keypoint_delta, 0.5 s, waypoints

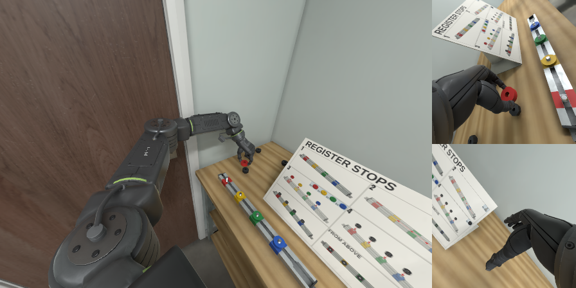R 480 236 -31, 0 100 0, 71 0 70, 81, tips 13 -10 103, 18 89 104, 3 90 105, -11 90 102, -24 88 86. L 133 447 499, 0 100 1, -83 0 55, 17, tips 13 -18 104, 13 -57 106, 6 -38 53, -8 -34 48, -18 -34 44. Base. Camera 548, 0 57 82, 100 0 0

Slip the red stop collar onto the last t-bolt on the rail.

R500500500500500501500500501 L432509465515500494481500502t501487497i501513497m500500501r499499499l500499499
